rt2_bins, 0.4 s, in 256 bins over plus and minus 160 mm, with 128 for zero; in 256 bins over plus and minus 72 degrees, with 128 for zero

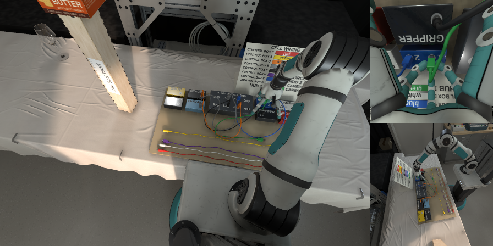R 635 -160 76, 7 -4 -100, 82 57 3, 112, tips 0 -118 127, 112 -36 129, 10 8 143, -35 49 147, -12 -7 144. Base. Camera 6 197 870, 46 8 -88, 17 -99 0

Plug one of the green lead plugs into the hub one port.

0 128 128 123 128 128 128 99 128 128 128 128 128 128 128 128 128 128 128 128 128 128 128 128 128 128
